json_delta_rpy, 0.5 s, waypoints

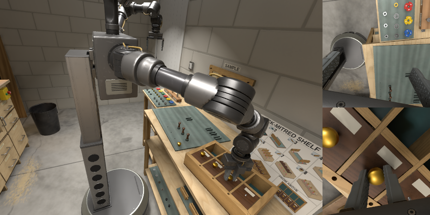R 457 -566 960, 0 0 -100, 91 -41 0, 24. L 423 402 1372, 0 0 -100, 94 -33 0, 110. Base. Camera -40 -836 1519, 37 80 -47, 92 -38 8

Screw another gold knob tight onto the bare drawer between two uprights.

{"right": {"position": {"x": 0.9, "y": 0.4, "z": -0.2}, "rotation": {"roll": 0.3, "pitch": -0.2, "yaw": -28.1}, "grip": 0.19}, "left": {"position": {"x": 0.3, "y": 0.5, "z": -0.1}}}
